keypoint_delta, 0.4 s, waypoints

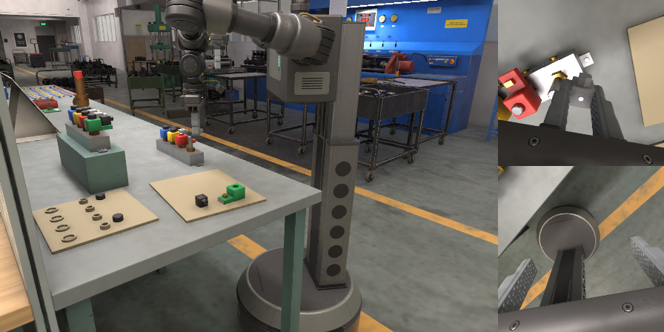R -130 90 1495, 0 100 0, -13 0 99, 110. L -177 278 1153, 0 100 0, 1 0 -100, 23. Base. Camera 1253, 0 33 94, 100 0 0

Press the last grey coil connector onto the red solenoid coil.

R500500500 L466498587510500525490500473 B500500500
